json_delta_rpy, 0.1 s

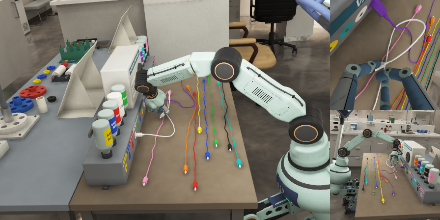R 432 -440 41, -36 -45 -82, -93 22 29, 17, tips 0 -19 147, -10 -6 126, -17 9 146. Base. Camera 725 904 767, -20 -86 -47, -96 27 -9

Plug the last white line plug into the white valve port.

{"arm": {"position": {"x": 0.2, "y": -0.1, "z": -4.0}, "rotation": {"roll": 0.0, "pitch": -0.1, "yaw": -0.2}}}
